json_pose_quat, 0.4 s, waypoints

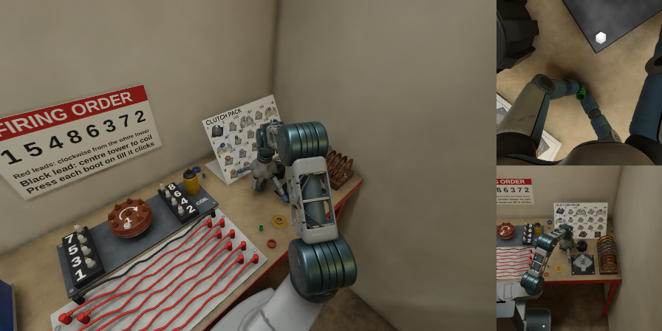R 473 -383 880, 6 1 -100, -16 99 0, 11, tips 0 -14 157, 123 0 139, 0 15 157, -123 0 139. Base. Camera 4 106 1565, 57 -51 -64, -66 -75 0
{"arm": {"position": [0.473, -0.383, 0.880], "rotation": [0.033, -0.081, 0.996, 0.001], "gripper": 0.011, "thumb": [0.000, -0.014, 0.157], "index": [0.123, 0.000, 0.139], "middle": [0.000, 0.015, 0.157], "ring": [-0.123, 0.000, 0.139]}, "base": [0.000, 0.000, 0.000]}

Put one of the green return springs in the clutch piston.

{"arm": {"position": [0.471, -0.384, 0.889], "rotation": [0.033, -0.073, 0.997, 0.001], "gripper": 0.000, "thumb": [0.000, -0.013, 0.157], "index": [0.119, 0.000, 0.142], "middle": [0.000, 0.013, 0.156], "ring": [-0.116, 0.000, 0.144]}}
